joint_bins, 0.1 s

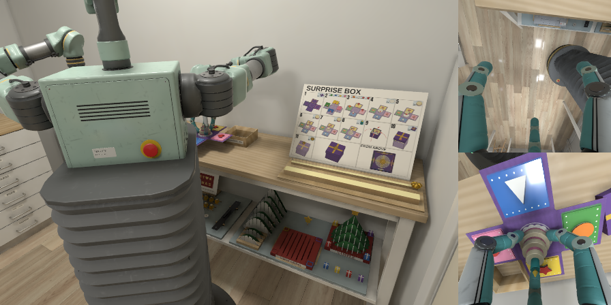R joints 96 37 -106 103 119 -92 84, 493 -178 896, 0 0 -100, 99 17 0, 43, tips 0 -28 146, 25 15 146, -26 16 146. L joints 103 53 -84 112 -122 128 -75, 439 266 1056, 0 0 -100, 0 -100 0, 142, tips 0 82 147, 71 -41 147, -71 -41 147. Torso joints 344. Base. Camera -653 -199 1342, 89 -6 -44, -9 -99 -4

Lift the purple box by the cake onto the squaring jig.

128 134 129 122 130 126 118 50 128 128 128 128 128 128 128 128 128 128 128 128 128 128 128 128 255 128 128 128 128 128 128 128 128 128 128 128 128 128
